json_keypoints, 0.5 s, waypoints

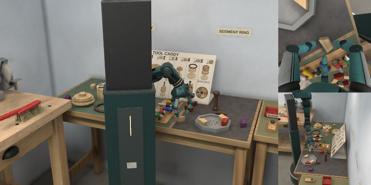R 35 -267 50, 0 0 -100, 0 100 0, 57, tips 0 -37 152, 32 18 152, -32 18 153. Base. Camera -1546 22 760, 94 -4 -35, -5 -100 -2
{"arm": {"points": [34.5, -266.5, 169.5, 34.7, -305.0, 49.5, 35.0, -228.1, 49.5], "thumb": [0.0, -36.5, 152.5], "index": [32.0, 18.4, 152.1], "middle": [-32.0, 18.5, 152.5]}, "base": [0.0, 0.0, 0.000]}

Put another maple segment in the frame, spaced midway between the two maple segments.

{"arm": {"points": [34.4, -266.1, 146.4, 34.5, -300.3, 26.5, 34.9, -232.4, 26.3], "thumb": [0.0, -33.3, 152.7], "index": [28.4, 16.4, 152.4], "middle": [-27.9, 16.1, 152.8]}}
